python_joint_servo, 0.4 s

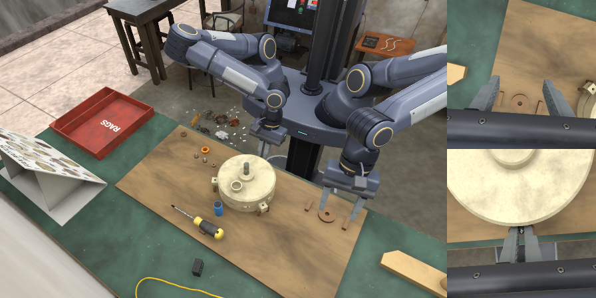R joints 6 61 56 125 88 -71 109, 355 -7 930, 27 0 -96, 0 -100 0, 8. L joints 50 33 65 106 113 -61 50, 499 274 1045, 31 5 -95, 17 -99 0, 62. Torso joints 576. Base. Camera 917 270 1673, -52 -41 -75, -56 83 -7
right.servo_j([0.106, 1.069, 0.969, 2.179, 1.539, -1.237, 1.902])
right.gripper.move(0.008)
left.servo_j([0.868, 0.576, 1.131, 1.844, 1.978, -1.060, 0.871])
left.gripper.move(0.062)
torso.move(0.576)
base.move(0.000, 0.000, 0.000)

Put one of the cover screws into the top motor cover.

right.servo_j([0.107, 1.068, 0.968, 2.180, 1.539, -1.236, 1.902])
right.gripper.move(0.023)
